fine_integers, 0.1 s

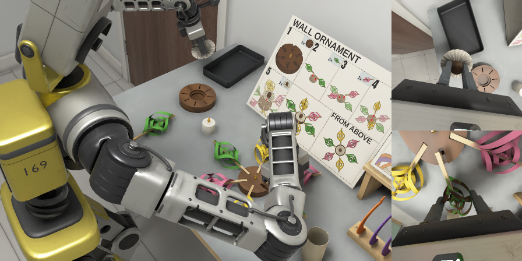R 444 -258 50, 3 -29 -96, 100 8 0, 63. L 551 304 133, 37 6 -93, -29 -94 -18, 25. Base. Camera -127 -742 974, 38 61 -70, 85 -53 0
44431,-25819,4981,19704,21396,-2920,6253,55050,30426,13273,-29245,4958,-5457,2467,0,0,0

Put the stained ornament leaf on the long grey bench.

43884,-24471,7081,18876,22284,-2778,5761,55025,30446,13299,-29245,4958,-5459,34,-3,0,0
